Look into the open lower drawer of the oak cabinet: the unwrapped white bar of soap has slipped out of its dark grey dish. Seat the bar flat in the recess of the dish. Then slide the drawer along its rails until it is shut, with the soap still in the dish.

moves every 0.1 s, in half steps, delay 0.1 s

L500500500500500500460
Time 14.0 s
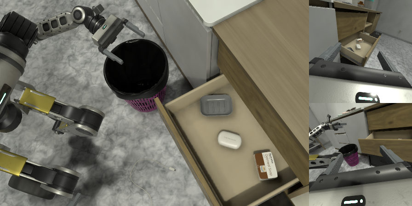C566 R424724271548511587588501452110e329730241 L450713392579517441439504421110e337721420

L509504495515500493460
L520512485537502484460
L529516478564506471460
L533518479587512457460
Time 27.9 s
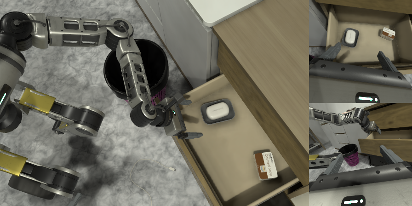C566 R424723271548511587588501452110e329730241 L496742337567573517524500403110e441700398

hold
hold
L483502487
L462504472
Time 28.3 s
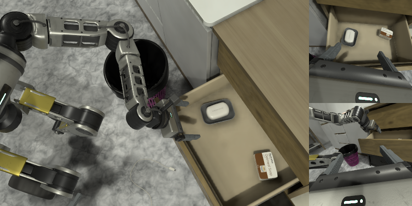C566 R424723271548511587588501452110e329730241 L495740336567572517524500403110e441699397

L440506458
L430506453
L424508447
L425514449
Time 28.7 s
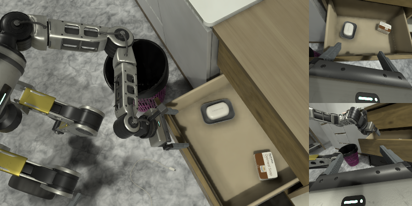C566 R424724271548511587588501452110e329730241 L484741328567572517524500403110e440702391

L435534456
L452552467
L481566487
L509564503
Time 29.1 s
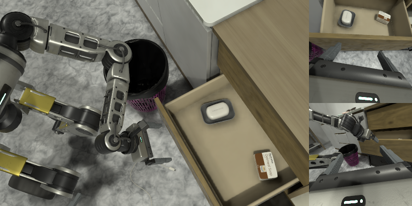C566 R424724271548511587588501452110e329730241 L470748319567572517524500403110e437708382

L527544512500500500500
L530518515
L525504513
L518500509
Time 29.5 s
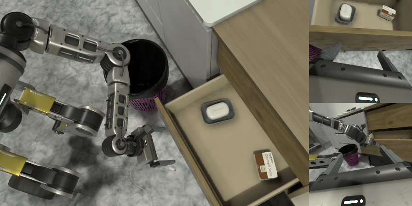C566 R424723271548511587588501452110e329730241 L474757321567572517525500403110e435711383

L518500509
L527500512
L545500521
L555500528
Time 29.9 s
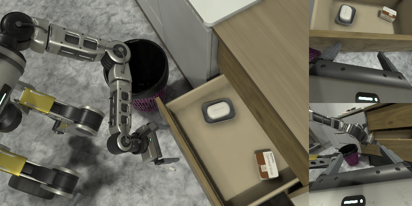C566 R424723271548511587588501452110e329730241 L478757322567572517525500403110e436710385

L568500535
L577500538
L582500541
L583500542
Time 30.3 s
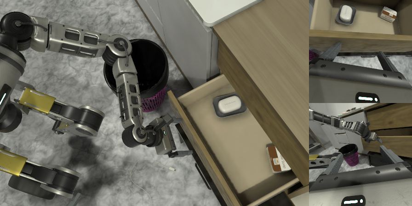C566 R424723271548511587588501452110e329730241 L490758329567572518525500403110e438707389

L583500542
L583500542
L583500542
L583500542
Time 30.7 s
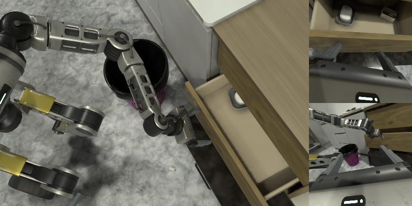C566 R424723271548511587588501452110e329730241 L506758337567572518525500403110e440703391

L582500541
L578500540
L568498535
L557500528
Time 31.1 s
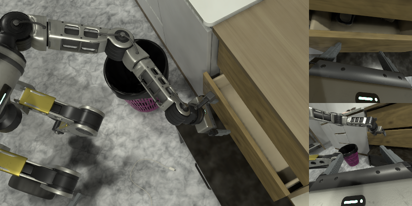C566 R424723271548511587588501452110e329730241 L523758345567572517525500403110e441700389

L545500521
L533500517
L523500512
L514498506
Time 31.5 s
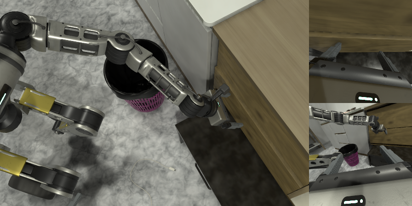C566 R424724271548511587588501452110e329730241 L533758350567572517525500403110e442698385

L507500502
hold
hold
L487492492
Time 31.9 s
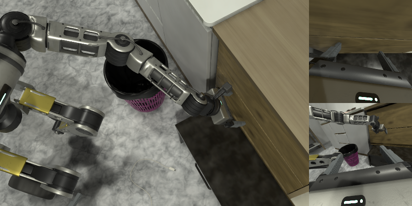C566 R424723271548511587588501452110e329730241 L534757351567572518526500403110e443698383

L464484480
L439478467
L425474463
L420472461e497498530
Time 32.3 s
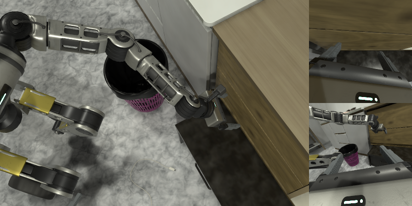C566 R424724271548511587588501452110e329730241 L527755347567572517525500403110e442699389

L421472463
L433476467
L450484474
L472492486
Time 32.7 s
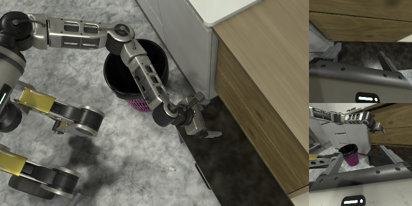C566 R424723271548511587588501452110e329730241 L512748339568572517524500403110e442699394

hold
hold
hold
hold
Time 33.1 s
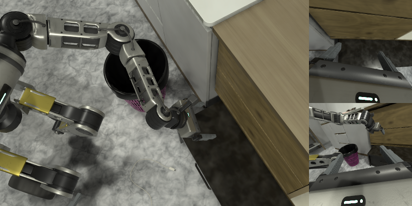C566 R424724271548511587588501452110e329730241 L508747338567572517524500403110e442699394

hold
hold
hold
hold
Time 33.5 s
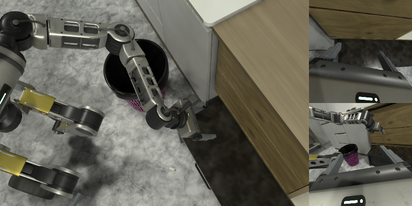C566 R424724271548511587588501452110e329730241 L508747338567572517524500403110e442699394

hold
hold
hold
hold
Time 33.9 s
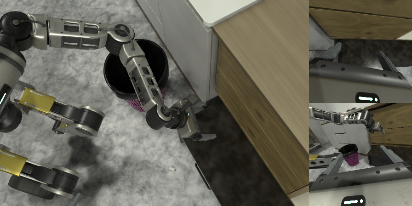C566 R424724271548511587588501452110e329730241 L508747338567572517524500403110e442699394

done
